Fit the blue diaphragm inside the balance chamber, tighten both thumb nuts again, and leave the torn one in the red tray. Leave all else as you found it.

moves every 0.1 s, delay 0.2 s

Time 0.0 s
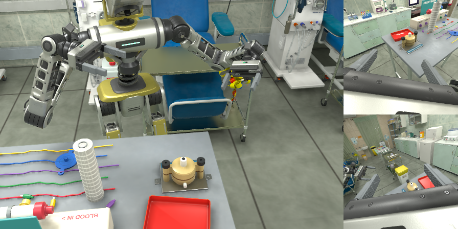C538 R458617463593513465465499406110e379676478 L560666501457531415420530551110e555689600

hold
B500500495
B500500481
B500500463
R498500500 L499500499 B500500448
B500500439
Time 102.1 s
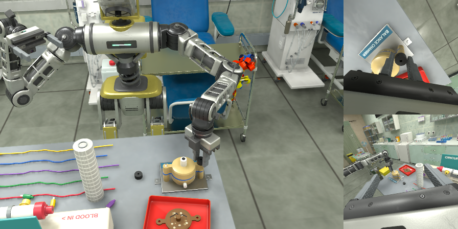C538 R399617484577513438437499422110e344681518 L523697437500600500572500430026e552652503

L500500500500504500500
L500500500500525500500
L500500500500548500500
L500500500500559500500
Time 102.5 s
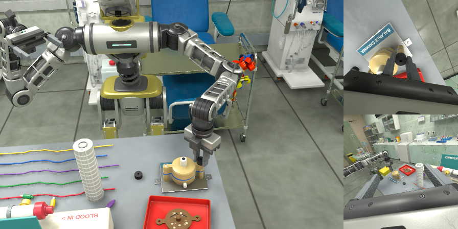C538 R399617484577513438437499422110e344681518 L523697437500600500571500429026e551652503

L500500500500560500500
L500500500500561500500
L500500500500561500500
L500500500500561500500
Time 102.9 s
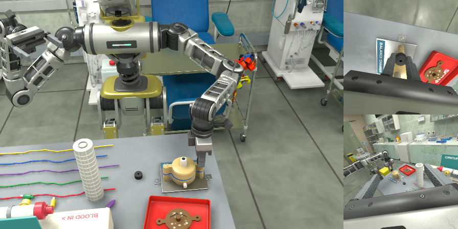C538 R399617484577513438437499422110e344681518 L523697437500600500482500402026e552651503

L500500500500561500500
L500500500500561500500
L500500500500560500500
L500500500500560500500
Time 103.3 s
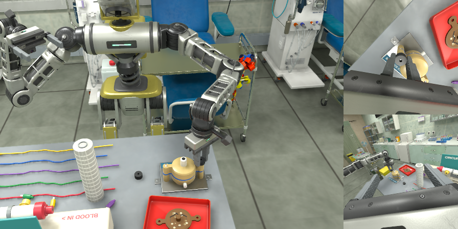C538 R399617484577513438437499422110e344681518 L523697437500600500418500443026e552650503

L500500500500561500500
L500500500500561500500
L500500500500561500500
L500500500500561500500
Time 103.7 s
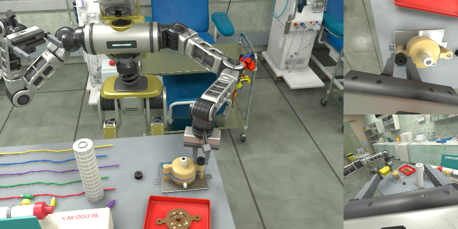C538 R399617484577513438437499422110e344681518 L523697437500600500404500528026e552649503

L500500500500561500500
L500500500500561500500
L500500500500561500500
L500500500500561500500
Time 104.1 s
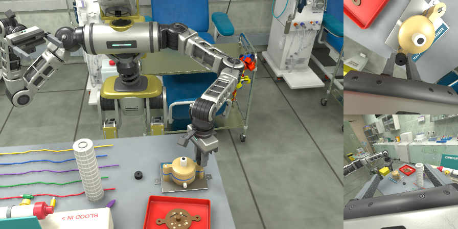C538 R399617484577513438437499422110e344681518 L523697437500600500473500596026e552648503

L500500500500560500500
L500500500500560500500
L500500500500561500500
L500500500500561500500
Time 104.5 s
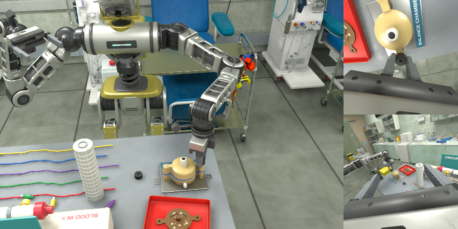C538 R399617484577513438437499422110e344681518 L523697437500600500558500582026e553647503

L500500500500561500500
L500500500500561500500
L500500500500557500500
L500500500500536500500
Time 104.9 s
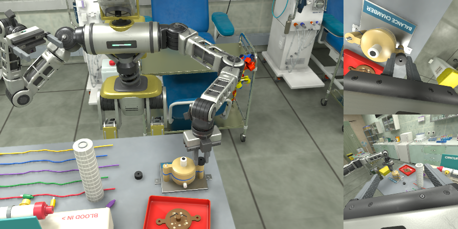C538 R399617484577513438437499422110e344681518 L523697437500600500600500505026e553646503

hold
L500500500500502500500
hold
hold
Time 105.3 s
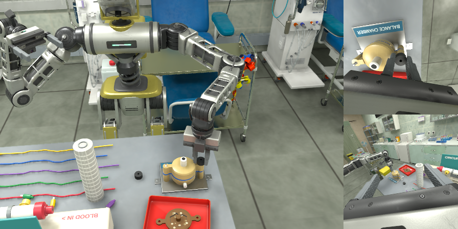C538 R399617484577513438437499422110e344681518 L523697437500600500596500473026e553646503

L500500500500496500513
L500500500500489500500
L500500500500470500500
L500500500500451500500
L500500500500442500500
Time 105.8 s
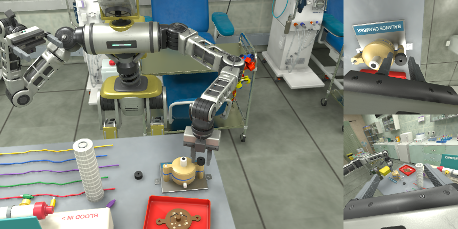C538 R399617484577513438437499422110e344681518 L523697437500600500599500486039e553646503

L500500500500440500500
L500500500500440500500
L500500500500440500500
L500501500500440500500e500500500
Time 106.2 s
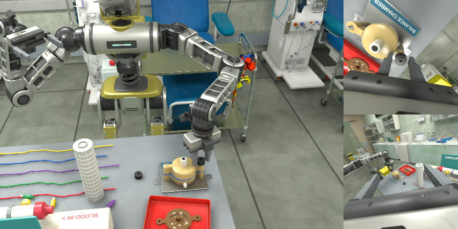C538 R399617484577513438437499422110e344681518 L523697437500600500576500565039e552647503

L500501500500440500500
L500500500499440500500
L499500500500440500500
L500500500500440500500
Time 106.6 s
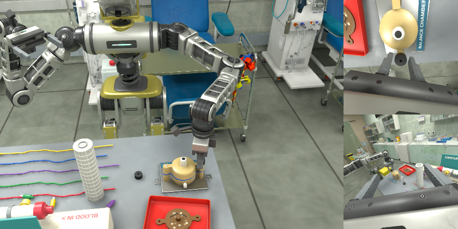C538 R399617484577513438437499422110e344681518 L523697437500600500498500600039e552647503

L500500500500440500500
L500500501500440500500
L500500500500440500500
L500500500500440500500
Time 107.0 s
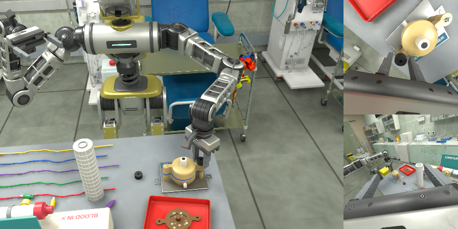C538 R399617484577513438437499422110e344681518 L523697437500600500429500570039e552648503

L500500500500440500500
L500500500500440500500
L500500500500440499500
L500500500500440499500
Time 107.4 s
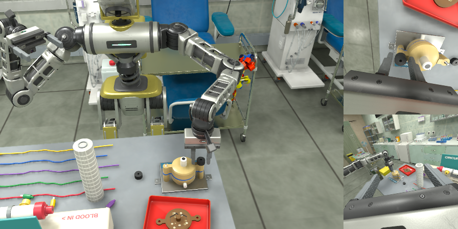C538 R399617484577513438437499422110e344681518 L523697437500600500402500478039e552650503

L500500500500440500500
L500500500500440500500
L500500500500440500500e500500500
L500500500500440500500
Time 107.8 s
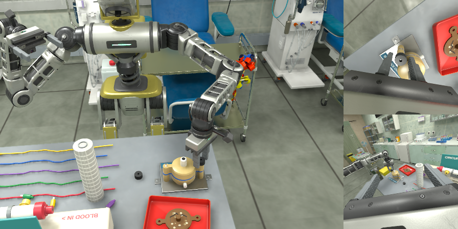C538 R399617484577513438437499422110e344681518 L523697437500600500455500411039e552651503

L500499500500440500500
L500500500500440500500
L500500500500444500461
L500501500500465500500
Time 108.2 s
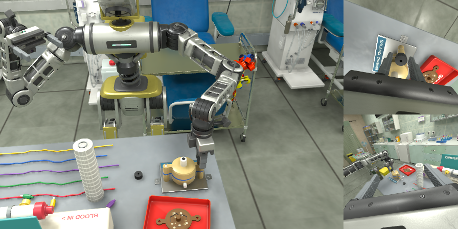C538 R399617484577513438437499422110e344681518 L523697437500600500541500409039e551652503

L500500500500487500500
hold
L500500500500504500500
L500500500500525500500
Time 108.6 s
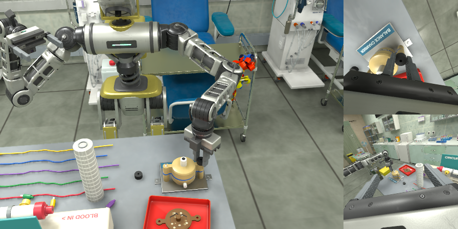C538 R399617484577513438437499422110e344681518 L523697437500600500575500434025e551652503

L500500500500547500500
L500500500500558500500
L500500500500561500500
L500500500500561500500
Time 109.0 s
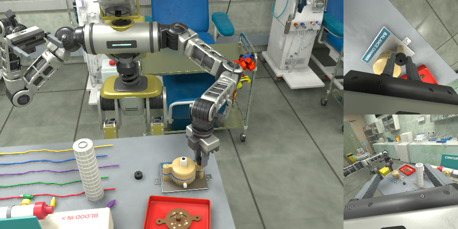C538 R399617484577513438437499422110e344681518 L523697437500600500538500407025e552651503

L500500500500561500500
L500500500500561500500
L500500500500561500500
L500500500500561500500
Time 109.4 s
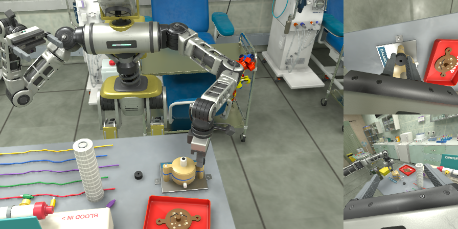C538 R399617484577513438437499422110e344681518 L523697437500600500451500413025e552650503

L500500500500561500500
L500500500500560500500
L500500500500560500500
L500500500500561500500
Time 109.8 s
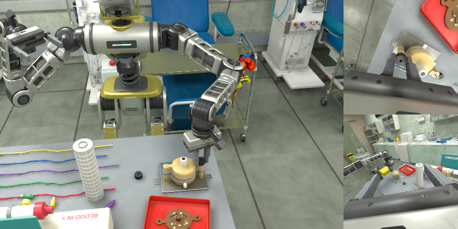C538 R399617484577513438437499422110e344681518 L523697437500600500401500484025e552649503

L500500500500561500500
L500500500500561500500
L500500500500561500500
L500501500500561500500
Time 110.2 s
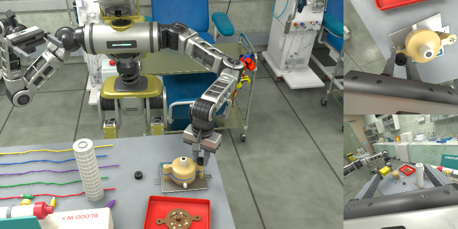C538 R399617484577513438437499422110e344681518 L523697437500600500426500567025e552648503

L500501500500561500500
L500501500500561500500
L500501500500561500500
L500501500500561500500
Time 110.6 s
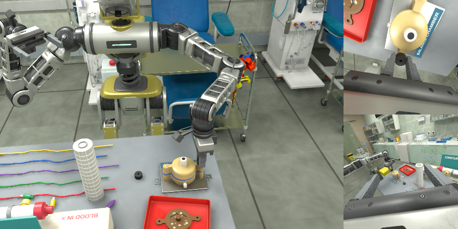C538 R399617484577513438437499422110e344681518 L523697437500600500506500600025e553647503

L500501500500560500500
L500501500500560500500
L500501500500561500500
L500501500500561500500
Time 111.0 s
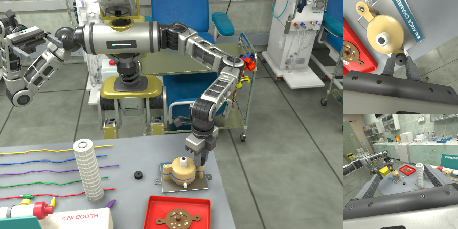C538 R399617484577513438437499422110e344681518 L523697437500600500582500558025e553646503

L500501500500557500500
L500501500500536500500
L500501500500514500500
hold
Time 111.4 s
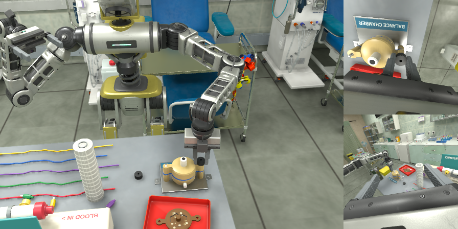C538 R399617484577513438437499422110e344681518 L523697437500600500598500478025e553646503

hold
L500501500500495500514
L500501500500488500500
L500500500500470500500
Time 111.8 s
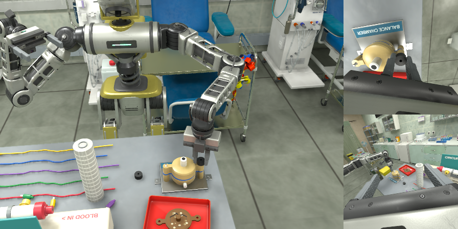C538 R399617484577513438437499422110e344681518 L523697437500600500596500473031e553646503

L499499500500451500500
L499499500500442500500
L500500500500440500500
L500500500500440500500
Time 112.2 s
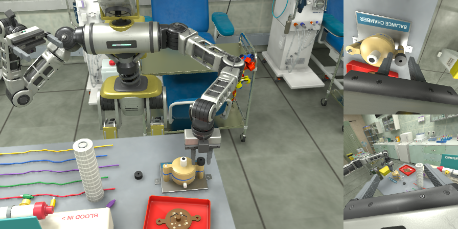C538 R399617484577513438437499422110e344681518 L523697437500600500597500525039e553646503

L500500500500440500500
L500500500500440500500
L500500500500440500500e501498501
L500500500500440500500
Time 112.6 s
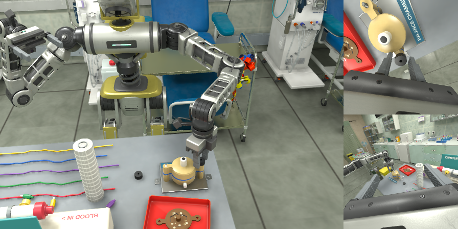C538 R399617484577513438437499422110e344681518 L523697437500600500542500591039e553647503

L500500500500440499500
L500501500500440499500
L500500500499440500500
L500500500499440500500
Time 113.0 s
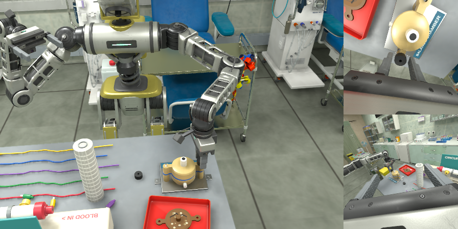C538 R399617484577513438437499422110e344681518 L523697437500600500456500590039e552647503

L501500500500440500500
L500500500500440500500
L500500500500440500500
L500500500500440500500
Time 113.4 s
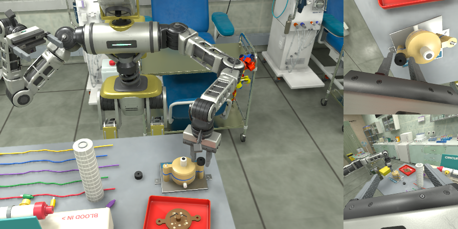C538 R399617484577513438437499422110e344681518 L523697437500600500403500523039e552648503

L500500500500440500500
L500500500500440500500
L500500500500440500500
L500500500500440500500
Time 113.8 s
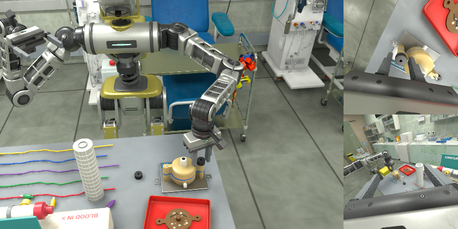C538 R399617484577513438437499422110e344681518 L523697437500600500415500448039e552649503

L500500500500440500500
L500500500500440500500
L500500500500440500500
L500500500500440500500
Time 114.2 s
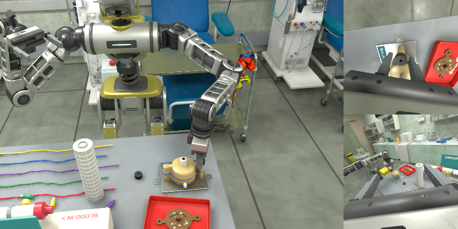C538 R399617484577513438437499422110e344681518 L523697437500600500497500400039e552651503

L500500500500444500461
L500500500500465500500
L500500500500487500500
hold
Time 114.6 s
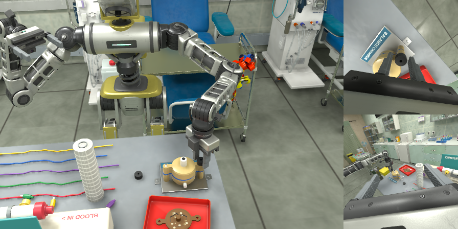C538 R399617484577513438437499422110e344681518 L523697437500600500571500430026e551653503

L500500500500504500500
L500500500500525500500
L500500500500548500500
L500500500500559500500
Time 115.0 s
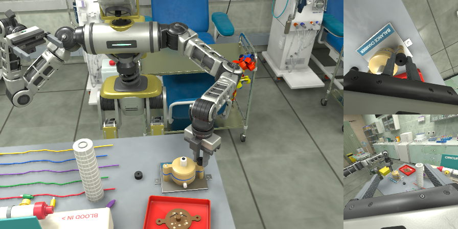C538 R399617484577513438437499422110e344681518 L523697437500600500570500429025e551652503

L500500500500557500500
L500500500500536500500
L500500500500513500500
hold
